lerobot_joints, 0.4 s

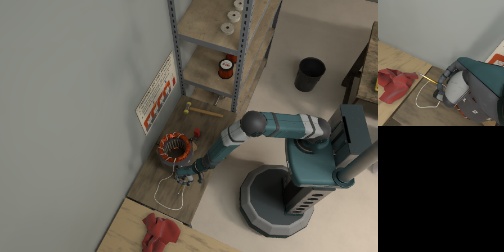R joints -12 55 103 -23 40, 660 162 1023, 16 43 -89, 95 -32 1, 0, tips 18 35 106, 19 51 108, 7 44 68. Torso joints 867. Base. Camera 508 604 2517, 8 -46 -88, -100 -5 -6
{"j1.pos": -12.0, "j2.pos": 54.9, "j3.pos": 103.1, "j4.pos": -23.2, "j5.pos": 40.0, "grip.pos": 0, "thumb_x.pos": 18.0, "thumb_y.pos": 35.0, "thumb_z.pos": 106.0, "index_x.pos": 19.3, "index_y.pos": 50.8, "index_z.pos": 107.9, "middle_x.pos": 6.5, "middle_y.pos": 44.0, "middle_z.pos": 67.7, "t1.pos": 866.8, "forward.pos": 0.0, "left.pos": 0.0, "turn_left.pos": 0.0}

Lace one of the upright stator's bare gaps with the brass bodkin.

{"j1.pos": -6.5, "j2.pos": 48.5, "j3.pos": 123.5, "j4.pos": -36.7, "j5.pos": 38.7, "grip.pos": 0, "thumb_x.pos": 18.0, "thumb_y.pos": 40.0, "thumb_z.pos": 104.0, "index_x.pos": 20.2, "index_y.pos": 45.3, "index_z.pos": 105.0, "middle_x.pos": 6.6, "middle_y.pos": 44.0, "middle_z.pos": 64.0, "t1.pos": 866.8, "forward.pos": 0.0, "left.pos": 0.0, "turn_left.pos": 0.0}
